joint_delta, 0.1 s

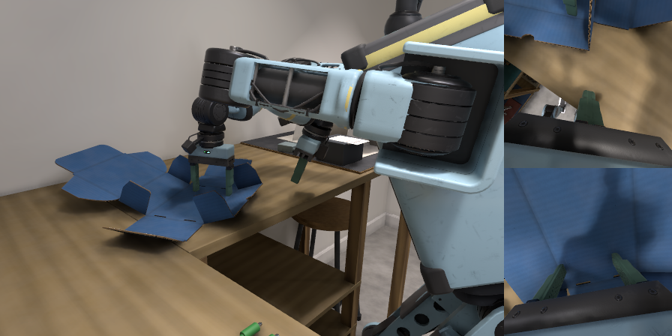R joints 118 8 -105 77 96 -76 -24, 533 -5 15, 1 0 -100, 100 4 1, 85. L joints 121 -5 -101 117 75 -88 124, 323 -75 50, 33 1 -94, 1 -100 0, 0. Torso joints 427. Base. Camera 92 812 359, 35 -89 -30, -93 -37 0

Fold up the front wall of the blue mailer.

R511531484581491517562501 L501500501500501499500501 B500500500
